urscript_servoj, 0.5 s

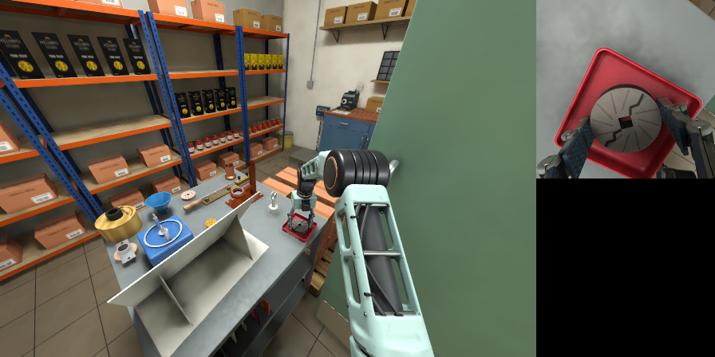R joints -11 50 3 77 -2 53 -3, 611 134 826, -1 0 -100, 31 -95 0, 78. Torso joints 311. Base. Head 12 33. Camera 7 154 1467, 82 18 -55, 22 -98 0
servoj([-0.1960, 0.8765, 0.0492, 1.3417, -0.0436, 0.9321, -0.0580])
rq_move(111)
set_torso([0.311])
set_base([0.000, 0.000, 0.0000])
set_head([0.2170, 0.5795])

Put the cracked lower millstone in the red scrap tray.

servoj([-0.2017, 0.8759, 0.0448, 1.3418, -0.0476, 0.9331, -0.0512])
rq_move(91)
set_base([0.000, 0.000, 0.0001])
